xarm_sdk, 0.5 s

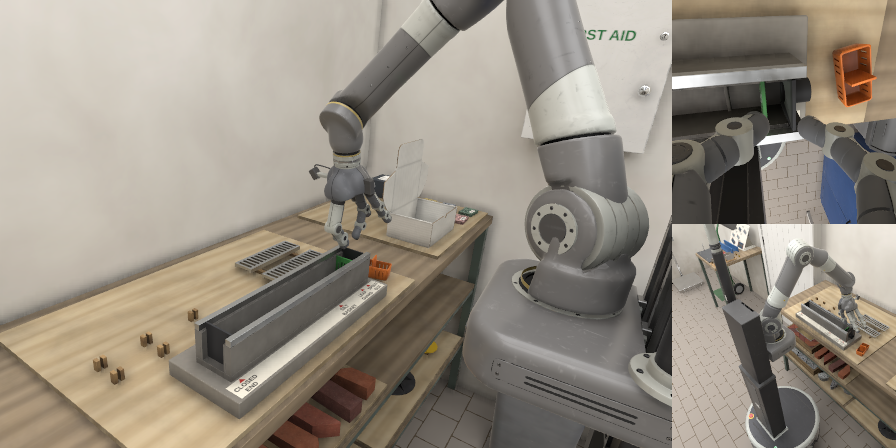R 510 -172 168, -3 -18 -98, -13 -97 19, 24, tips 0 -25 176, 30 112 167, 0 22 178, -30 113 167. Base. Camera 76 672 542, 46 -82 -35, -86 -51 7
arm.set_servo_cartesian([509.9, -172.2, 168.1, 169.3, 0.1, -7.6])
arm.set_gripper_position(131)
arm.move_thumb(0.0, -24.7, 175.6)
arm.move_index(30.3, 112.0, 167.3)
arm.move_middle(0.0, 22.1, 177.7)
arm.move_ring(-30.3, 112.7, 167.0)
base.move(0.0, 0.0, 0.0)

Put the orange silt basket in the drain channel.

arm.set_servo_cartesian([507.2, -233.9, 175.1, 168.9, 0.5, -41.0])
arm.set_gripper_position(164)
arm.move_thumb(0.0, -27.3, 175.7)
arm.move_index(30.3, 123.7, 157.6)
arm.move_middle(0.0, 24.6, 177.8)
arm.move_ring(-30.3, 123.2, 157.8)
base.move(0.1, 0.0, 0.0)
